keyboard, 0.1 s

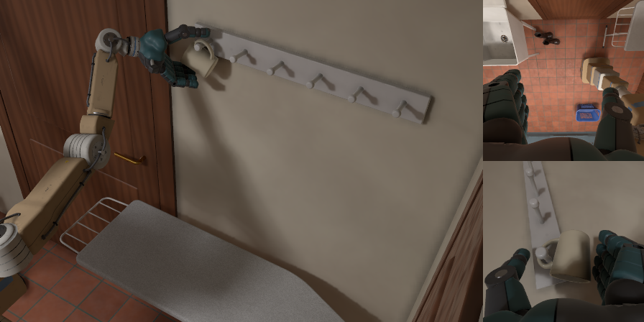R -106 841 1461, 94 25 25, -27 96 3, 137, tips 0 -84 180, 43 79 184, 14 79 184, -14 79 184, -43 79 184. L -1093 906 1514, 0 100 0, 87 0 -50, 156, tips 0 97 180, 43 -93 183, 14 -93 183, -14 -93 183, -43 -93 183. Camera 2481, 3 66 75, 100 -5 0

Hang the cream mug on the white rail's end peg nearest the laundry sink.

R> z11
